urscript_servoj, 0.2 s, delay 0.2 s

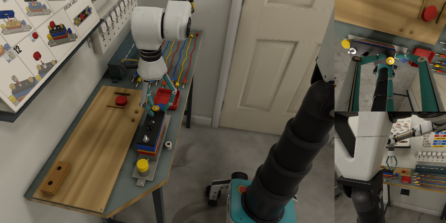R joints 87 23 -108 112 80 -74 -162, 483 14 109, 0 0 -100, -30 -95 0, 36, tips 0 -23 200, 21 13 200, -22 12 200. Torso joints 503. Base. Camera 317 540 663, 16 -68 -72, -98 -21 -3
servoj([1.5213, 0.4015, -1.8801, 1.9536, 1.3964, -1.2888, -2.8228])
rq_move(202)
set_thumb([0.000, -0.023, 0.200])
set_index([0.021, 0.013, 0.200])
set_middle([-0.022, 0.012, 0.200])
set_torso([0.503])
set_base([0.000, 0.000, 0.0000])

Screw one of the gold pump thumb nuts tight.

servoj([1.5037, 0.4066, -1.8622, 1.9551, 1.3848, -1.3061, -2.3989])
rq_move(245)
set_thumb([0.000, -0.013, 0.198])
set_index([0.009, 0.005, 0.198])
set_middle([-0.009, 0.005, 0.198])
